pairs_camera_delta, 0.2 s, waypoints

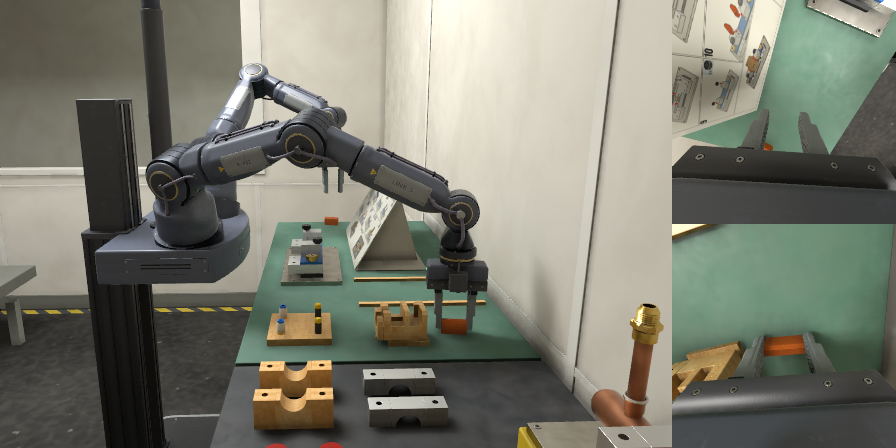R 229 191 1026, 0 97 23, 99 3 -12, 48. L -9 -112 1682, 0 97 23, -96 6 -26, 37. Base. Camera 449, 0 -97 -24

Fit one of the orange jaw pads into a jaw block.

R: position x=+0 y=-18 z=-5 rotation rx=+0.0 ry=-0.1 rz=+0.0 grip=-10 | L: position x=+0 y=+0 z=+0 | base forward=+0 left=+0 turn_left=+0.0
